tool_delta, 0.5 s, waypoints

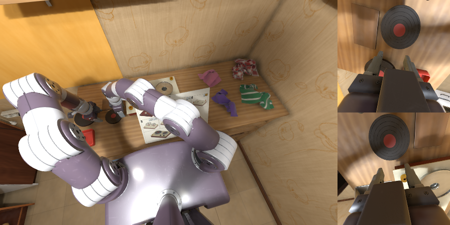R -299 734 406, -6 100 3, -23 -4 97, 60. L -437 733 372, 3 98 19, 23 18 -96, 60. Base. Camera 829, 0 88 47, 100 0 0

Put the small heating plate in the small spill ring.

R507501543500500500500 L508505543 B500500500
